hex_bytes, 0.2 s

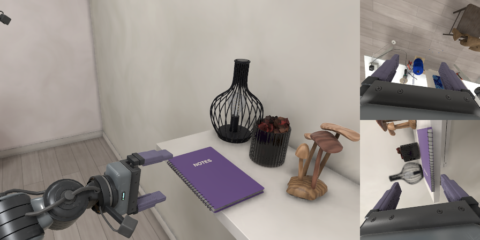R -33 362 491, 76 17 63, -13 99 -11, 94. L -602 216 847, 2 100 0, 59 -2 -80, 94. Base. Camera 1561, 1 42 91, 100 -2 0

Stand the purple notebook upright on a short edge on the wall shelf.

8027FB7F4800800800003800800800800800800000800800800
